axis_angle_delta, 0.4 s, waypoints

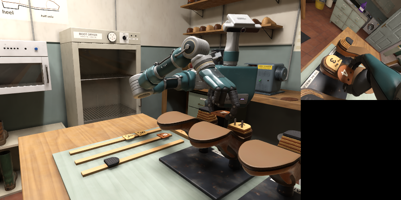R 516 -192 1033, 1 0 -100, 81 59 1, 47, tips 15 15 124, 24 78 125, 6 78 125, -10 43 57, -22 42 51. Base. Camera 1098 -396 1208, -97 -3 -23, -3 100 1

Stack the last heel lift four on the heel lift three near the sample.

position: -0.1 3.0 -0.5; rotation: -0.88 0.42 0.23 0.2; gripper: 3.3; thumb: 0.1 0.9 -0.1; index: -0.1 -0.6 0.0; middle: 0.0 -0.6 -0.1; ring: -0.1 0.0 0.1; little: 0.0 0.0 0.0
base: 0.0 0.0 0.0
